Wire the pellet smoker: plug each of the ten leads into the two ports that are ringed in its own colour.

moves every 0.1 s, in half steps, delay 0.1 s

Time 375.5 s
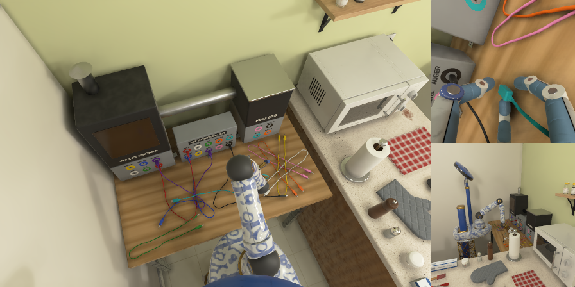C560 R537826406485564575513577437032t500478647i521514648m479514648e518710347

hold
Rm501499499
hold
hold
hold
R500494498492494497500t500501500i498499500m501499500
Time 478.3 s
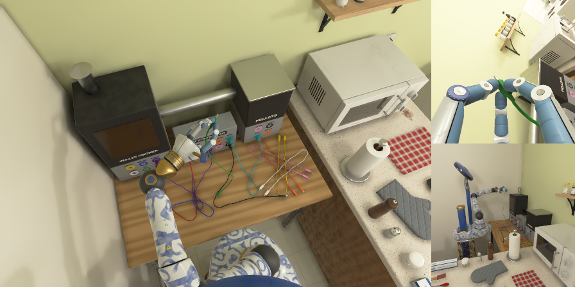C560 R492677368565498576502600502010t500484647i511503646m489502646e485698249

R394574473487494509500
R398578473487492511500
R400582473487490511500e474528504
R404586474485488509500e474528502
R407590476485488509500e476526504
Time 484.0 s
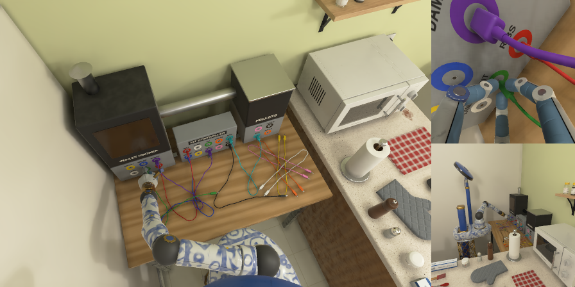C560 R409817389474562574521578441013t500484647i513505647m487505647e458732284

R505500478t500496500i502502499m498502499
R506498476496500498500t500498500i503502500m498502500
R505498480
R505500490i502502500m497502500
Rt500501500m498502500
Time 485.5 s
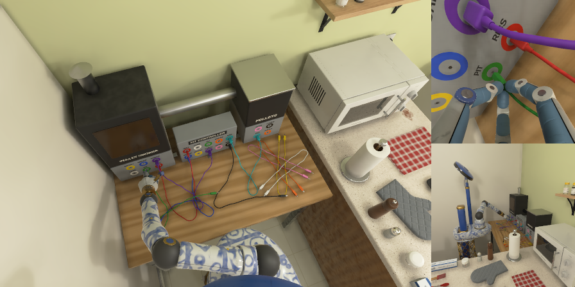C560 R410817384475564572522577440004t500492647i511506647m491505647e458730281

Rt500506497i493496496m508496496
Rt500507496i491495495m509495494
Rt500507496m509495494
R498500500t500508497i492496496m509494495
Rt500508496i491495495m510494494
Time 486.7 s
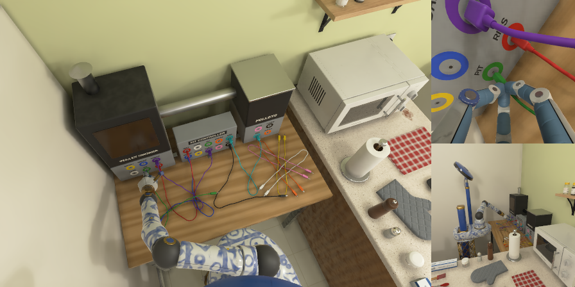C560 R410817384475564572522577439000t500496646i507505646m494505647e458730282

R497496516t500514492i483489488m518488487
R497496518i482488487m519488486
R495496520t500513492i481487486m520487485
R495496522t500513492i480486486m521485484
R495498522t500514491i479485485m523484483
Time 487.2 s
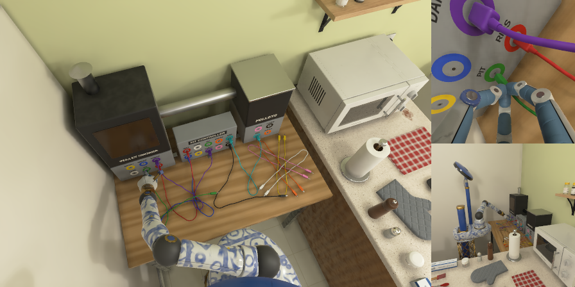C560 R409816385475565572522576439000t500499645i507508646m494507647e459729284

R495500522i478484483m524483481
Rt500515490i477483482m525482480
hold
Rt500515490i476482482
Rt500515489i475482480m526481478
Rt500516488i475481479m527480477
Rt500517488i474481478m528480476
Rt500517488i473480477m529479475
Ri472480476m530479474
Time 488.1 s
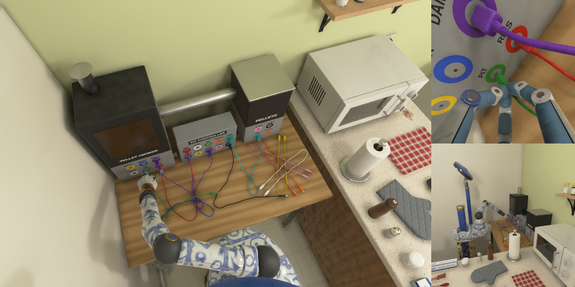C560 R409816386475565572522576439000t500500644i507508647m494508647e459728285

Rt500518487i471479475m530478473
hold
Rt500517488i472480477m529479475
Rt500516489i473481478m528480476
hold
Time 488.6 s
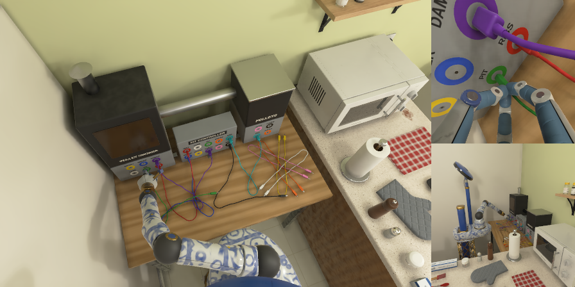C560 R409816386475565572522576439000t500500644i508508647m494508647e459728285

R497502518t500517488i472481477m529479475
R497500518t500518487i472480476m530479474
Ri471480475m530478473
Rt500519486i470479473m531478471
Ri470479474m531478472
Ri470479473m532478471
R499500514m531478471
R502500506t500509492i479484483m522484481
R504498498t500492500i497495495m503494494
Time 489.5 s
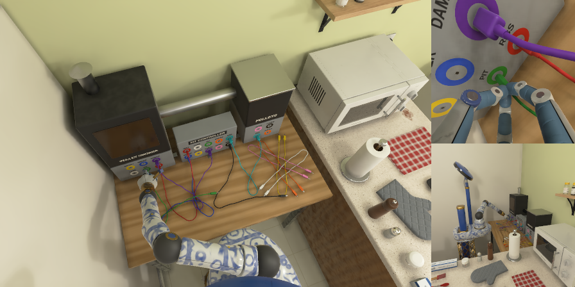C560 R409816386475565572522576439000t500500644i507508647m494507647e459728285

R504498496t500481503i509502500m490502499
R504496494t500483503i510504501m489505500
R507486488m491505502
R509472483500504500500
R519460481500512500500
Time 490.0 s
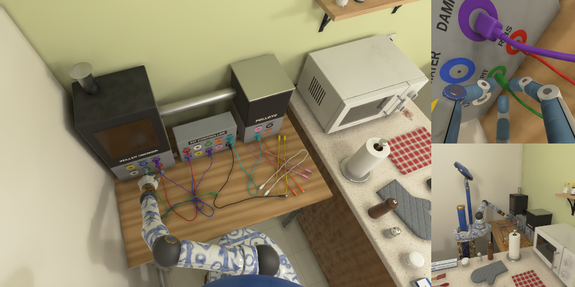C560 R411814385475564572521577439022t500480647i516509647m484509646e459727282

R529456482500520500500
R537458486500528500500e508484464
R541464491500534500500
R545472493500538498500
R546476495500538498500
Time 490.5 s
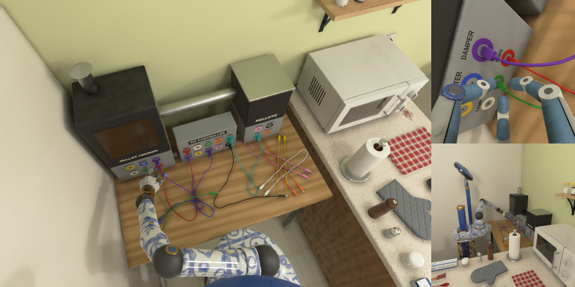C560 R420803381491564576507577436024t500480647i517510647m483510647e462721274

R548482495500538500500
R546488495500538500500
R548492495500538498500
R548494495500538498500
R548496495500538500500
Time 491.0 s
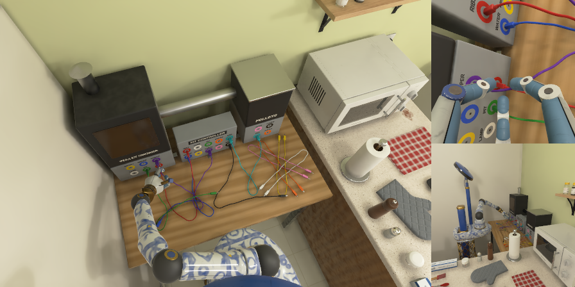C560 R433800379518564574485576437024t500480647i517510647m483510647e462722271

R548498495500538500500
R549502493500538498500
R549504491500536498500e491520507
R547506491500536500500e491520509
R547506491500536500500
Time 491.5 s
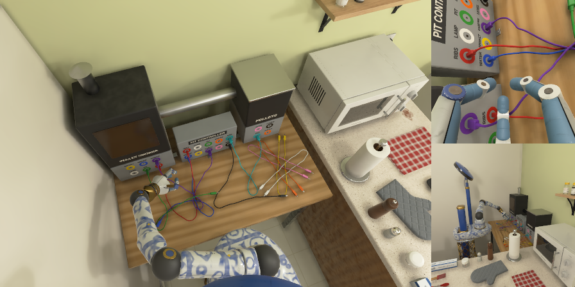C560 R447800377541564565465577446024t500480647i517510647m483510647e460726273

R545510489500538498500
R545512489498538498500
R543512487498538500500
R543514487500538500500
R541518487500536500500
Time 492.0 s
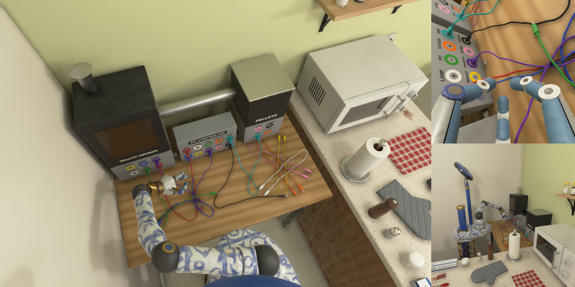C560 R459802373561564546449577461024t500480647i517510647m483510647e458730278

R539520486500536500500
R539520486500538500500e496522528
R535522484498538500500e496526530
R535526484498536500500
R531530486500536500500
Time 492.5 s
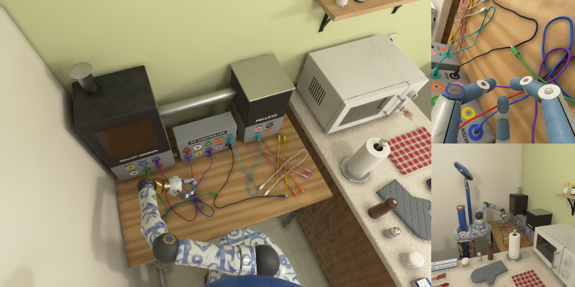C560 R469808368573564523439577480024t500480647i517510647m483510647e457736286

R529532488500534500500
R525532490500528500500
R520530493500516500500
R518526497
hold
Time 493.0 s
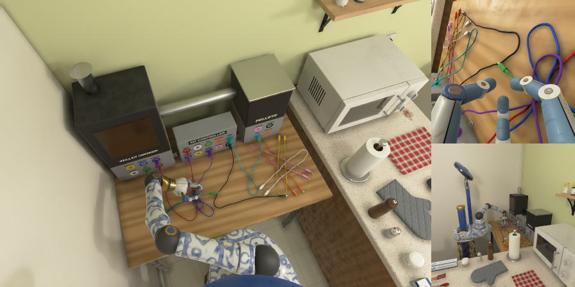C560 R476816365577564506436577495024t500480647i517510647m483510647e457741293

R504504500
hold
hold
R516500501
R532504502500496500500
R542508503500492500500e499492484
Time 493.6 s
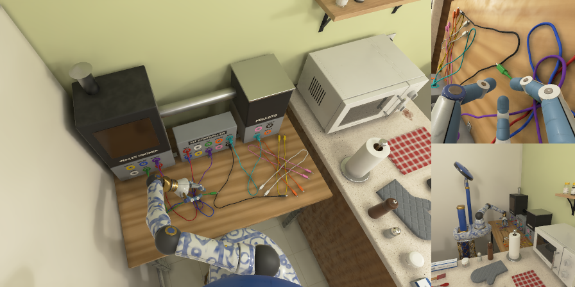C560 R478818365577564506436577495024t500480647i517510647m483510647e457741293

R544512501500490500500e497496482
R540516501500490500500e497500484
R534520502500492500500
R526526502500494500500
R518530501500496500500
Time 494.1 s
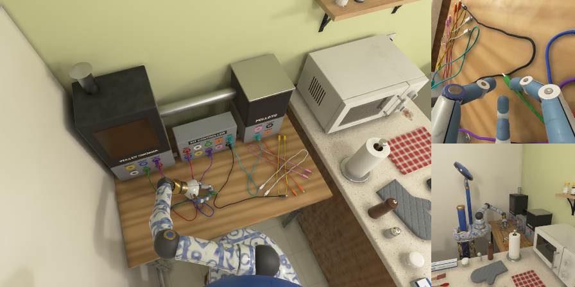C560 R489822366576564512437577490024t500480647i517510647m483510647e457740290

R510528499
R504522498
R502510500
hold
hold
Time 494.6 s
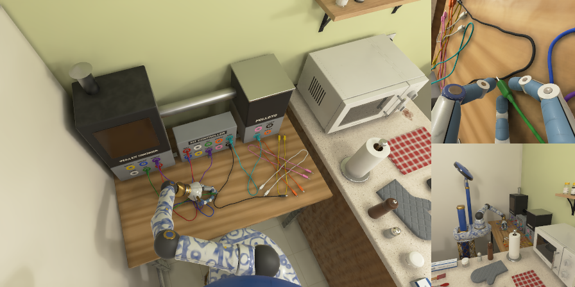C560 R491827366576564513437577489022t500480647i517508646m483508646e456743290

Rt500505500i479490491m520490491
Ri478490491m522490491
hold
R500500500i484498493m516497493
hold
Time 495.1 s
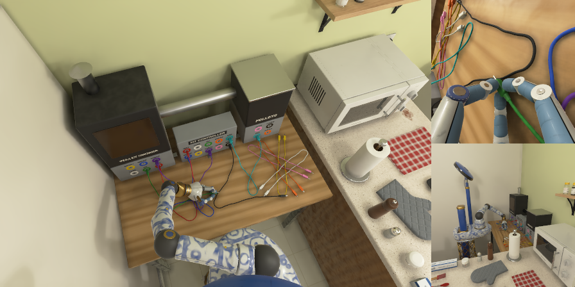C560 R492828366576564513437577489010t500484647i511501645m489501645e456743290

Rt500502499
Rt500503498
Rt500504498
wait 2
R500484500
R502466502500498500500
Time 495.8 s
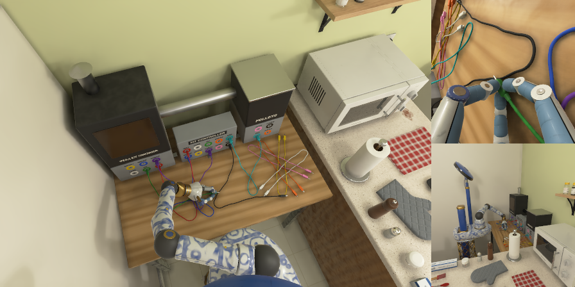C560 R491828366576564513437577489009t500485646i511501645m489502645e456743290

R505454508500488500500e503468480
R509450517500478500500e504464472
R511452523500470500500e506462468
R512458527500464500500
R514464529500462500500
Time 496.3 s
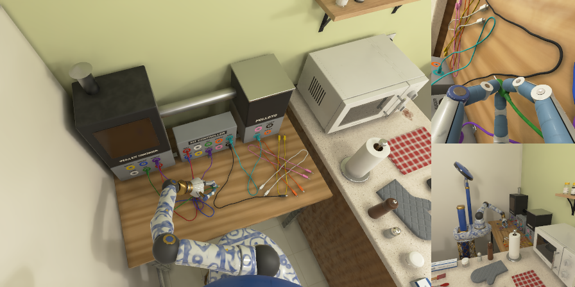C560 R493816370572565526439576478009t500486646i511501645m489502646e457735285

R512468531500462498500
R510474531502462498500
R508476531502462500500
R510478531500464500500
R508482531500464500500
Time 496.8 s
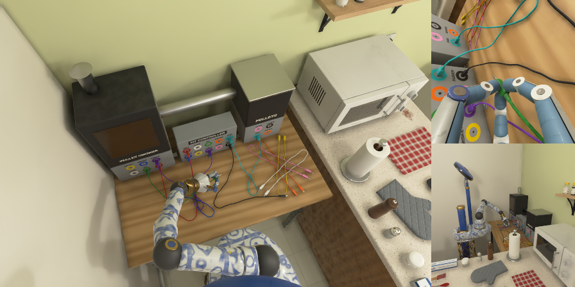C560 R496808379558565549451576458009t500486646i511501645m489502646e460725280

R506484528502462500500
R504484526502462500500
R504484526502462500500
R504484528500462500500
R502486526500462500500
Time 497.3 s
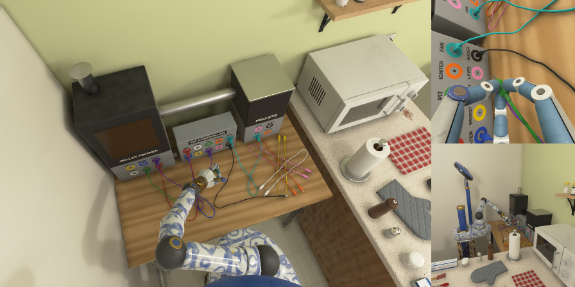C560 R497805387538564566468577444009t500486646i511501645m489502646e464717280

R502488526500462500500
R500488524502464500500
R500488524502464500500
R500490524500462500500e523470540
R498490524500462500500
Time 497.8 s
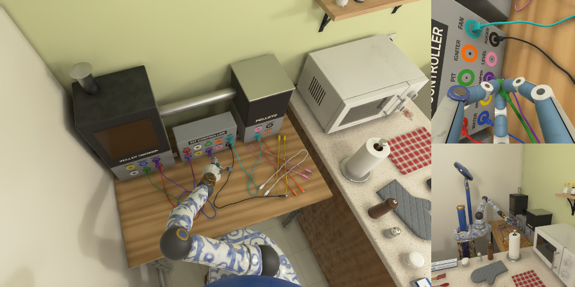C560 R496801394514564575489577437009t500486646i511502645m489502646e468710286

R498492524500462502500
R496492524500462502500
R494494526500462500500
R492496530500464500500
R490500531500466502500
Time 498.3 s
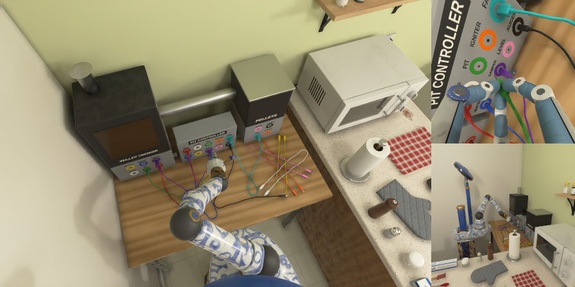C560 R494800401487564576511577437009t500486646i511502645m489502646e475704299

R490504535500472502500
R490506537500484500500
R490506533500494500500
R495504520
hold
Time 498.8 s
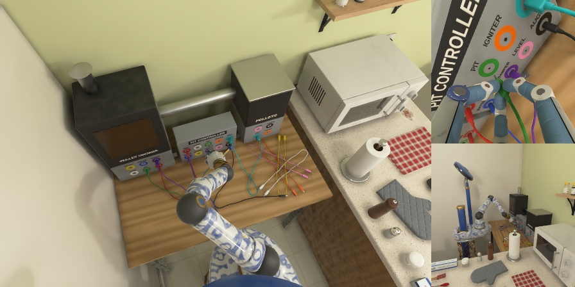C560 R491801409475564572521577439009t500486646i511502645m489502646e479706310

hold
hold
R500500502506496502500
R502502506512494505500
R503504510514494505500
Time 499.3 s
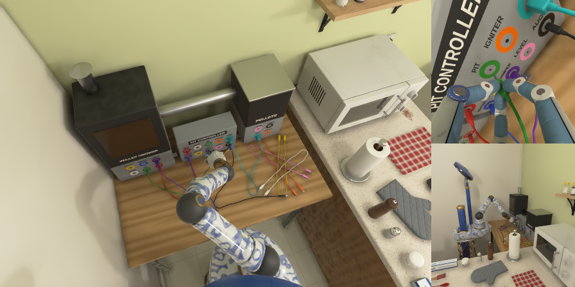C560 R491801410473562574521578442009t500486646i511502645m489502646e478707311

R503504510514494505500
R501502510
R497500510504498502500
R495500510
R495502508
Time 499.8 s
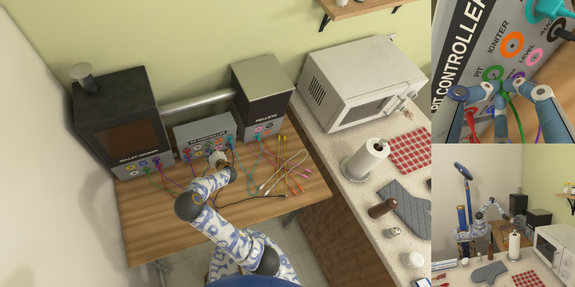C560 R491802413468555577521583449009t500486646i511502645m488502646e476713314

R497502508
R497500508
R499498510500496502500
R499498512
R495500512500502498500
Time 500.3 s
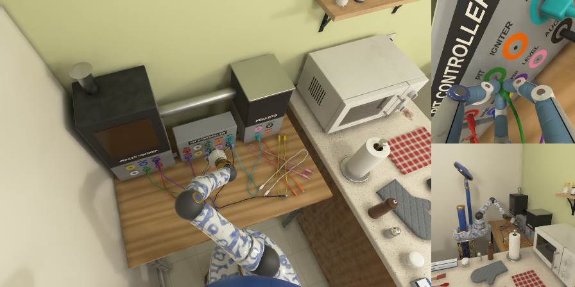C560 R490802415467555577521584449008t500487646i511503645m488502646e476714316

R491498509500508496500
R493500508
R500500506500498502500
R500500506
hold
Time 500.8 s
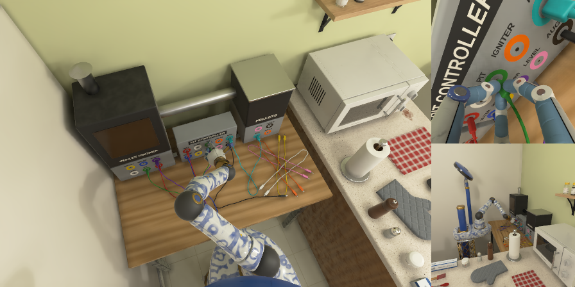C560 R490802416469555577521583449008t500487645i511503645m488503646e476714316

hold
R500500504t500499501i492499497m509498497
R500500502t500501500i499500500m501500500
Rt500499500i501500500m499500500
R500500500t500498499i501501499m499501499
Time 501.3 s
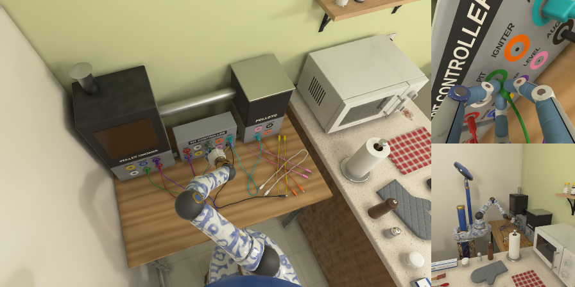C560 R490801416468555577521583449010t500487646i512503646m487504647e476714316

R503498490494504498500t500497500i501501499m499501499
R503494482486506495500t500497500i502502500m499501499
R503492480484506495500t500499500m498502500
R501492482488506495500m499501500
R501494490492504497500t500499501i502503501m498503501
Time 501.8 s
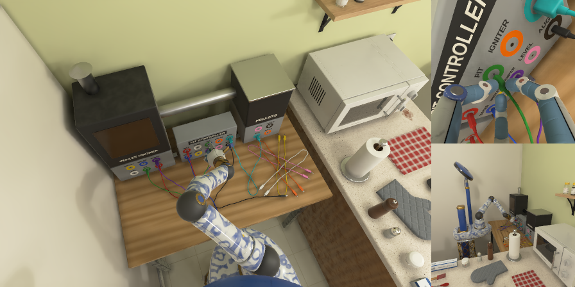C560 R490801412473562573521578441016t500484645i514505645m485505646e478708313

Rt500498501i502503501
Ri502503501m499503501
Rm500502500
Rt500502500i498500500m504500500
Rt500505500i496498500m505498500
Ri496498500m505498500
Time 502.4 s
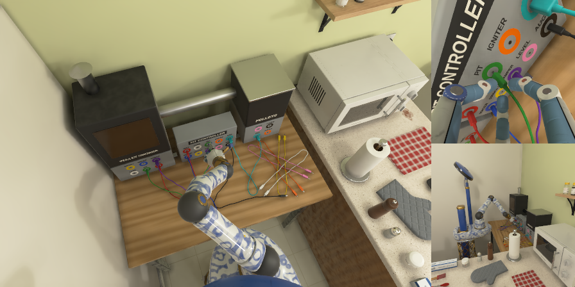C560 R490800411474564572521577439020t500482646i516508646m484509647e480706312

Rt500505500i496498500m505497500
Rt500504500i496498500m505497500
Rt500504500i495498500m505497499
Rt500505500i495498500m505497499
Rt500505500i495498500m505497500
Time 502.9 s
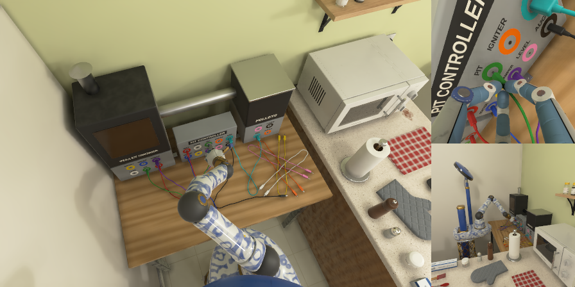C560 R490800411474564572521577439004t500490646i509505647m492505647e480706312

Rt500505500i499500500m504498500
Rt500504498i494496497m506497497
R500500500t500505497i493496496m507496496
Rt500512493i484490490m516490489
Rt500528480i466480468m534480467
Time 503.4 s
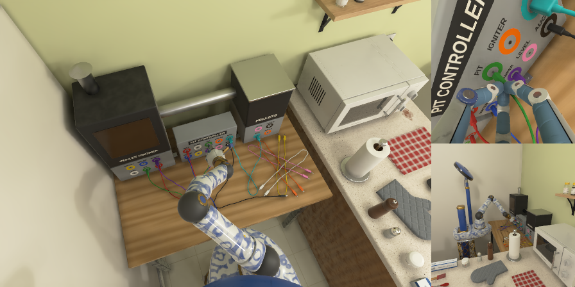C560 R490800411474564572521577439000t500493647i507504647m494504648e480706312

Rt500540464i455474442m545474440
R500500504t500540461i454474436m546474434
R497498508
R497498510
R495496512t500537464
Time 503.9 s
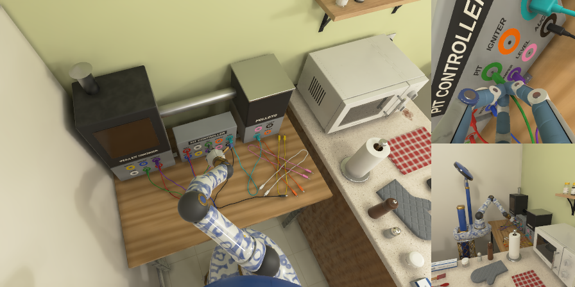C560 R490800411474565572521576439000t500498644i506504647m494504647e480706312

R495496516
R493496518502500500500t500536465
R493496520t500535465i455472435
R493496522
R490498523t500534466
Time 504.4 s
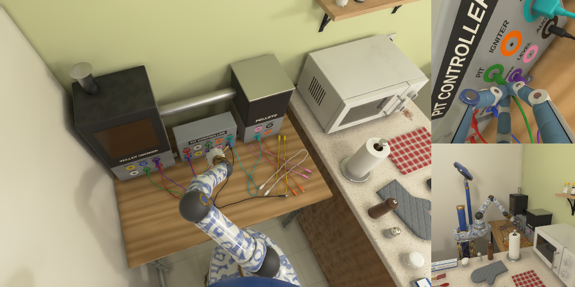C560 R490800412475565571522576438000t500500643i506506647m494506648e481705313

hold
hold
hold
hold
hold
hold
Rt500533467
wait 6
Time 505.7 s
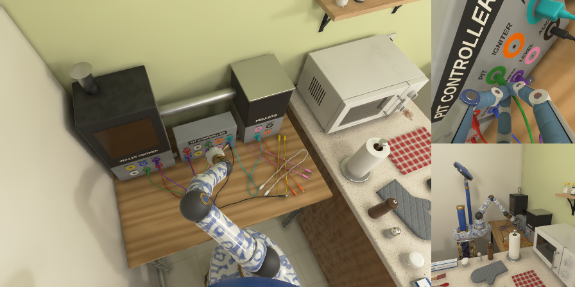C560 R490799413475565571522576438000t500502642i506507647m494507648e481705313

hold
R493502514t500532468
R496500504t500527474i458472445m543472444
R500498496t500509491i475482475m525482474
R500498494t500486502i502498496m498498495
R503496492t500481504i511504499m489505499
R505484486i512506500m489506500
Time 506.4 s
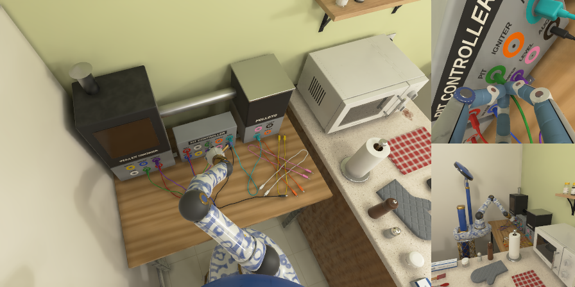C560 R490799413474565572521576439000t500494642i508504645m492504645e481705312

R511474483500498500500i509505502m491505502
R517470481500490500500t500497501
R521472479500478500500
R525476482500468500500
R531484484500464500500
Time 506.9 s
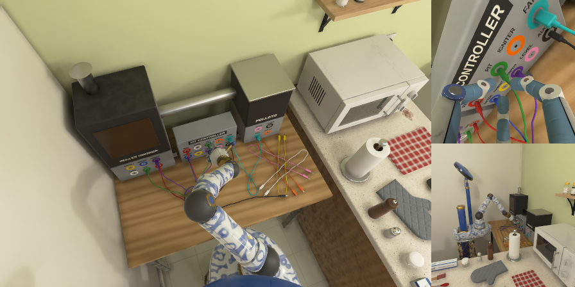C560 R494793408467564569528577442024t500480647i518510646m483510646e486698310

R535492488500462500500
R537500490500460500500
R539504490498460500500
R539506490498460500500
R541508491500460502500
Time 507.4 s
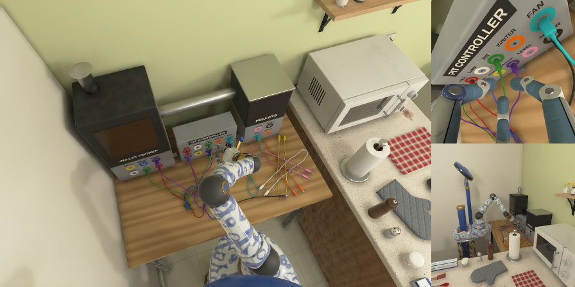C560 R502792404445565553547576455024t500480647i518510646m483510646e496697322

R545510489500462502500
R547512489500462500500
R547514489498460500500
R549514489498460500500
R551514489500462502500
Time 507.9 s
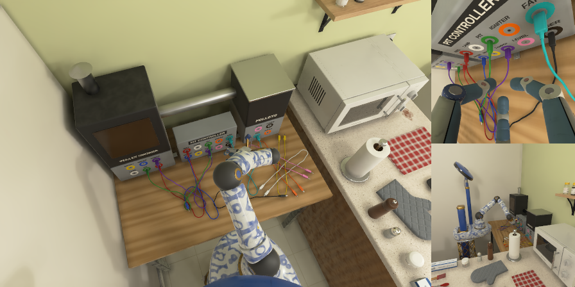C560 R513795400430565530559576474024t500480647i518510646m483510646e507704337

R551516487500462502500e543544551
R553516487500460500500e543548547
R555518488500460500500e553542542
R555518488500462502500e566528532
R557518488500462500500e577518525
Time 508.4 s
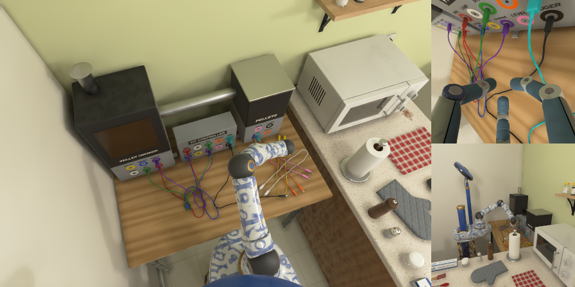C560 R527799396423564503564577497024t500480647i518510646m483510646e520715350

R557518488500462500500e579516519
R557518490500462500500e577520517
R559518490500462500500e575526515
R559520490500462500500e571530511
R559520490500462500500e568534508
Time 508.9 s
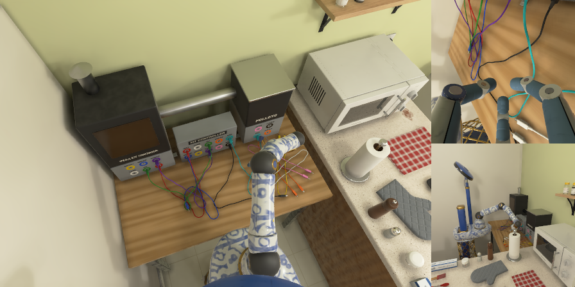C560 R543804392427564476561577519024t500480647i518510646m483510646e540721356

R561522490502462500500e564538508
R559522490502462500500e558540506
R557524490500462500500e544554509
R553526491500462500500e529560510
R545528491500466500500e521556509
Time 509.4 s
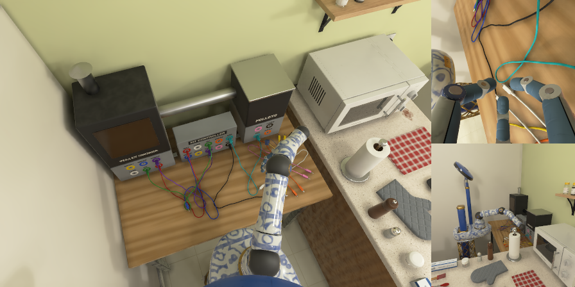C560 R559810389440564452550577540024t500480647i518510646m483510646e556732358

R535528490500472500500e518544505
R523528489500480498500e516528501
R509526491500490498500e512512499
R500516494e506502498
R500506498
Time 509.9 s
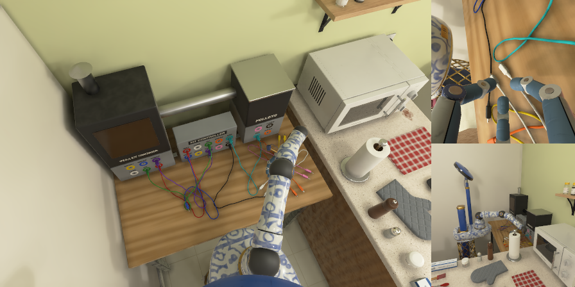C560 R566817386450564442542577548024t500480647i518510646m483510646e561742359

hold
hold
R489500489t500501500i499500500
R479504477500502500500t500501500e488460493
R472508468500504500500t500499500e495454492
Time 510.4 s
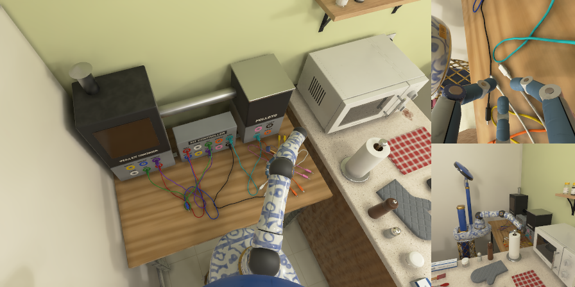C560 R564818385450564442542577548024t500481647i517510646m483510646e561741359

R472512466500506500500t500499500e495458492
R472518470500506500500e492470493
R476524474500506500500
R483530481
R489532487500504500500
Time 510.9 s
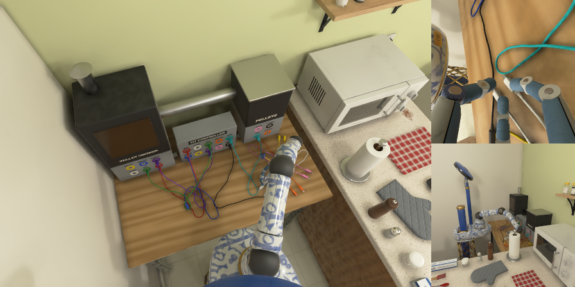C560 R557823377447564445544577546024t500480647i517510646m483510646e559732357

R494528494
R498522498
R500512498
Rm501502501
R498504498
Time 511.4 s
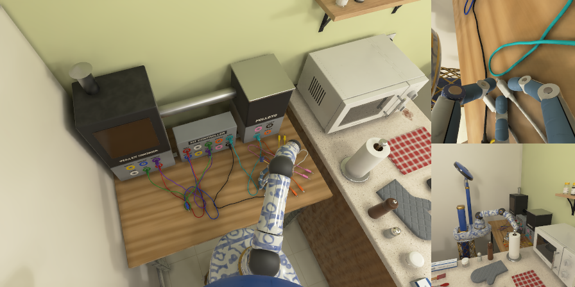C560 R556828376446564445545577546022t500480647i517507646m483507645e559735358

Ri501504502m500504502
Ri501505502m500505502
hold
Rt500505500i494499501m506499501
Ri478490491m523490489
